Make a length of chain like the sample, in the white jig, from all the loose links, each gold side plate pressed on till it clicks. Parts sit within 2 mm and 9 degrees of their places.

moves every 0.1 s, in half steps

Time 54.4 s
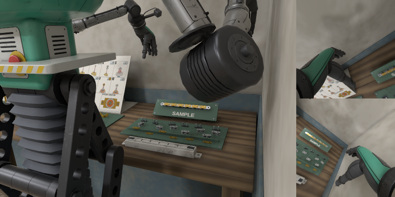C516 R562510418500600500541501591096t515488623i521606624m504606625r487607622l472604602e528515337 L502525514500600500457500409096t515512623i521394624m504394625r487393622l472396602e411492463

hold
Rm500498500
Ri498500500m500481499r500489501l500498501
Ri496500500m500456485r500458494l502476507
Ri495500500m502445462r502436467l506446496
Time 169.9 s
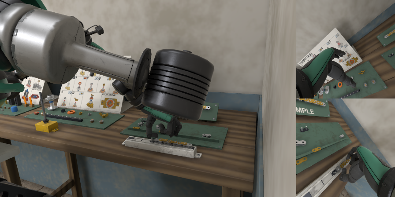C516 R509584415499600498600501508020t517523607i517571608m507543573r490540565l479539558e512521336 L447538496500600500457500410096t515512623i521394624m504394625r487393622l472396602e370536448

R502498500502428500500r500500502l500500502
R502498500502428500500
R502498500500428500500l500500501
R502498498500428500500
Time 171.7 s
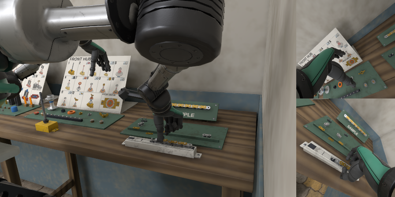C516 R509584415499600499541501591013t517527607i517566608m507544574r490540566l479539559e511497318 L447538496500600500457500410096t515512623i521394624m504394625r487393622l472396602e370536448

R498502500t501501500i501495500
R498502500t501502500i501495500
R498502500t500503500i500495500
R498502502t500504500i500495500
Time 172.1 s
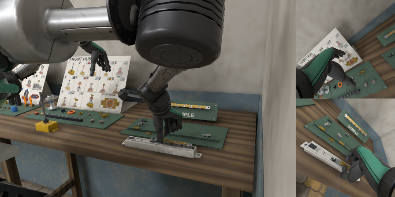C516 R509585415499600499541501591008t518529607i518560608m507544574r490540566l479539559e511498318 L447538496500600500457500410096t515512623i521394624m504394625r487393622l472396602e370536448

R498502500t500504500i501495500
R498502500t500504500i501495500
R498502500t500504500i501495500
R500502500t500503500i500495500
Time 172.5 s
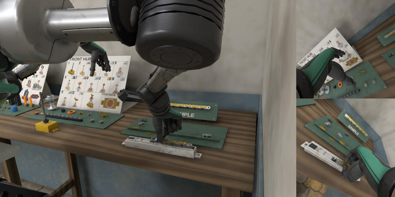C516 R509585415499600499541501591000t517534607i519554608m507544574r490540566l479539559e511498318 L447538496500600500457500410096t515512623i521394624m504394625r487393622l472396602e370536448

R500502500t500503499
R500504500t500503499i500498499
R500510500t500504500
R500518500t500504500
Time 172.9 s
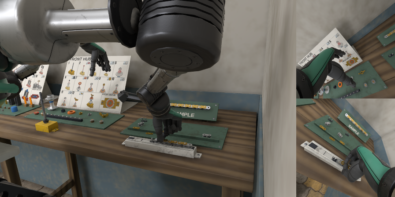C516 R509586416499600499541501591000t518538606i519551607m507544574r490540566l479539559e512499318 L447538496500600500457500410096t515512623i521394624m504394625r487393622l472396602e370536448

R498524498t500504500
R498530498500502502500t500499500
R500530498t500502499i500497500m500500499r500500499
Rt501504498i501495499m500500497r500500497l501501498
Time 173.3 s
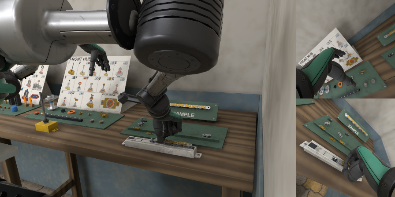C516 R509587416500600501542499591000t517538604i520551605m507544574r490540566l479539559e512500319 L447537495501600500457501410096t515512623i521394624m504394625r487393622l472396602e370536448

R498516498t501506498i501495499
R498504496t501506499m500500497r500500497l501501497
R496498498m500500497r500500497
R498494498m500500497r500500497l500500498
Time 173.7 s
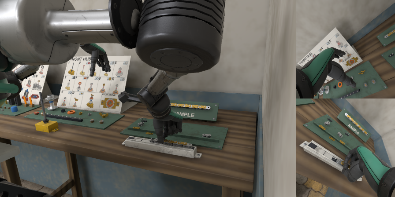C516 R509587416499600500542501591000t518539605i520550606m507544570r490540562l479540556e512499318 L447538496500600500457500410096t515512623i521394624m504394625r487393622l472396602e370536448

R498494498m500500497r500500497l500500498
Rm500500497r500500497l500500498
Rt501504499i500496499m500500497l500501498
Rt501505498i500496498m500500497r500501498l500501498
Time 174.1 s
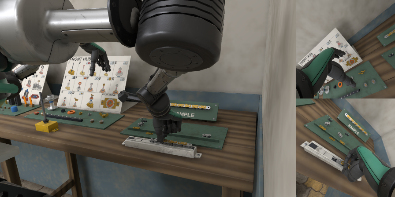C516 R509586415499600499542501591000t518539605i520550607m507544566r491540559l479540554e512499318 L447538496500600500457500410096t515512623i521394624m504394625r487393622l472396602e370536448

Rt501507497i501495497m500500497l500501498
Ri501494497m500501498r499501498
Rr499501499l500501499
R500496500i498496497
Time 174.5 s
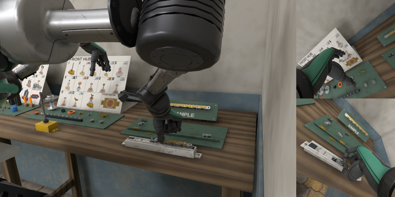C516 R509586415499600499542501591000t518540606i524548606m507545563r490541557l478541552e512499318 L447538496500600500457500410096t515512623i521394624m504394625r487393622l472396602e370536448

R500490500t501502498i497501499m500499503r500500502l500500501
R500486502t500495501i496509501m500500506r500499504l500499503
R503488510500498500500t500491501i496513502m500498509r500499508l501498507
R507494525500496500500i497511501m500499508l500499504
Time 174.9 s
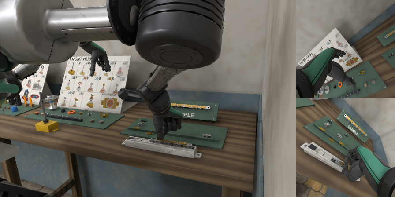C516 R509584416499600500542501591000t518536606i520556607m507544569r490540561l478540555e511498318 L447538496500600500457500410096t515512623i521394624m504394625r487393622l472396602e370536448

R513498546500492500500
R519500565500490500500t500499500r500500502l500500502
R525500581500488500500i499500500
R528500590500486500500
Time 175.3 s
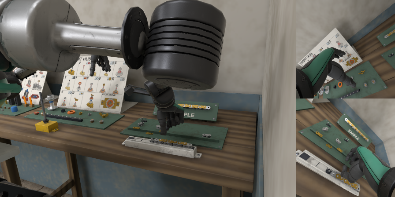C516 R513584428499600499535501594006t517532606i518563608m507543574r490540566l478540559e513509325 L447538496500600500457500410096t515512623i521394624m504394625r487393622l472396602e370536448

R528500594500486500500
R528500594502486500500l501499501
R528502594502486498500
R528504590502486498500
